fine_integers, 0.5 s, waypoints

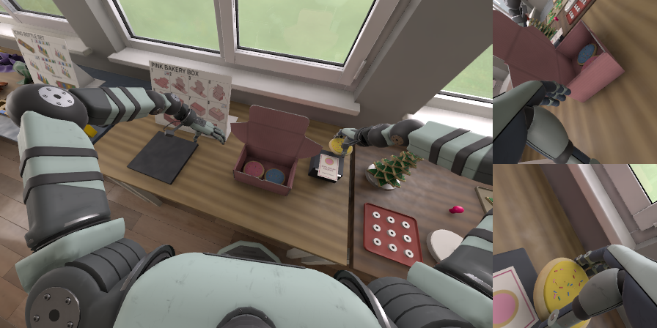R 595 -325 120, 2 1 -100, 99 12 2, 81, tips 12 -11 103, 18 88 105, 3 90 105, -11 87 102. L 538 215 131, 1 -4 -100, -4 100 -4, 81, tips 13 20 98, 17 -98 99, 3 -99 100, -10 -99 97. Base. Head 7 58. Camera 124 8 663, 52 7 -85, 12 -99 0
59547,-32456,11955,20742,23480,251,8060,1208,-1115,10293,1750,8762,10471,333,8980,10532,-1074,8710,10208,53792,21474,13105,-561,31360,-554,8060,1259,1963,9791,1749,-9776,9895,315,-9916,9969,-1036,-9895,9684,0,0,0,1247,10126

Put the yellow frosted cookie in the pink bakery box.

49809,-30094,11764,18738,25161,175,7270,1234,-188,10566,1761,8627,10477,333,8586,10531,-1040,8579,10229,53814,21483,13063,-712,31345,-555,8060,1251,1981,9780,1741,-9685,9945,324,-9882,10008,-1032,-9912,9677,-36,31,0,1206,10049
